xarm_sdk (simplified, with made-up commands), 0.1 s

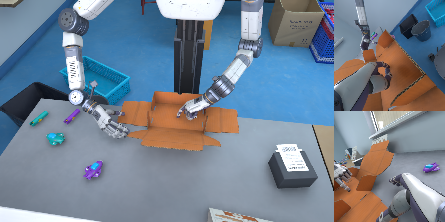R 445 -237 794, -26 77 -58, 91 40 11, 96, tips 15 -12 123, 21 104 125, 4 106 125, -13 107 122, -28 104 102. L 369 56 771, 18 -2 -98, -6 100 -3, 0, tips 33 -78 95, 29 -111 121, 5 -40 64, -10 -38 58, -22 -38 55. Base. Camera 1093 57 1608, -67 -11 -74, -14 99 -1
right.set_servo_cartesian([445.5, -236.7, 794.2, 169.4, -53.6, 122.1])
right.set_gripper_position(850)
right.move_thumb(15.0, -12.3, 123.0)
right.move_index(21.3, 104.1, 124.8)
right.move_middle(4.2, 106.0, 125.5)
right.move_ring(-12.7, 107.0, 121.7)
right.move_little(-27.7, 104.5, 102.0)
left.set_servo_cartesian([369.2, 55.9, 770.8, -178.1, 10.0, -176.3])
left.set_gripper_position(0)
left.move_thumb(32.9, -78.4, 94.6)
left.move_index(28.6, -110.7, 120.6)
left.move_middle(5.5, -40.1, 63.8)
left.move_ring(-10.1, -38.0, 58.4)
left.move_little(-21.7, -37.8, 54.8)
base.move(0.0, 0.0, 0.0)

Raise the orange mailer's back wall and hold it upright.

right.set_servo_cartesian([446.4, -235.1, 793.7, 169.4, -53.6, 122.1])
right.move_thumb(15.0, -8.3, 124.5)
right.move_index(21.3, 102.1, 125.3)
right.move_middle(4.2, 104.6, 125.5)
right.move_ring(-12.7, 104.0, 121.7)
right.move_little(-27.7, 102.5, 103.0)
left.set_servo_cartesian([367.7, 58.2, 764.9, -180.0, 10.0, -176.9])
left.move_index(30.1, -104.2, 123.1)
left.move_middle(5.4, -40.1, 63.8)
left.move_ring(-10.2, -38.1, 58.3)
left.move_little(-21.4, -37.9, 54.9)
